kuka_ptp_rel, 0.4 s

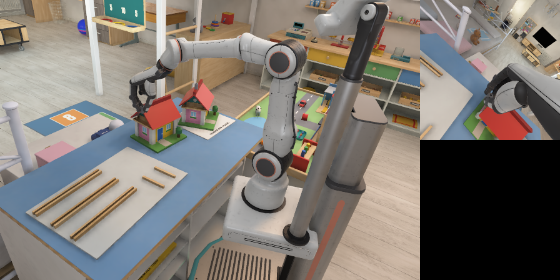R joints 22 -1 106 1 45 -32, 606 -158 224, 0 1 -100, 99 -15 0, 5, tips 22 60 176, 31 87 178, 6 85 176, -14 57 94, -30 56 84. Torso joints 393. Base. Camera 146 918 819, 13 -83 -53, -97 -21 9

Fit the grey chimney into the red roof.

PTP_REL {A1 4.09, A2 4.83, A3 -8.92, A4 -10.24, A5 3.74, A6 13.73}
GRIP(0.0)
